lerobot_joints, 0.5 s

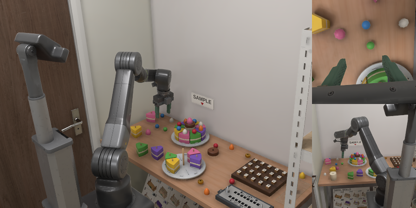R joints -33 51 59 6 66 -58, 619 312 122, 0 12 -99, 100 -3 0, 70. Torso joints 493. Base. Camera -555 -1050 999, 58 70 -41, 75 -66 -7
{"j1.pos": -33.0, "j2.pos": 51.1, "j3.pos": 58.9, "j4.pos": 6.2, "j5.pos": 66.4, "j6.pos": -57.6, "grip.pos": 64, "t1.pos": 493.2, "forward.pos": 0.0, "left.pos": 0.0, "turn_left.pos": 0.0}

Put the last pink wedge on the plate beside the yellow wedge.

{"j1.pos": -38.1, "j2.pos": 65.9, "j3.pos": 33.5, "j4.pos": 8.3, "j5.pos": 76.9, "j6.pos": -66.2, "grip.pos": 64, "t1.pos": 493.2, "forward.pos": 0.0, "left.pos": 0.0, "turn_left.pos": 0.0}
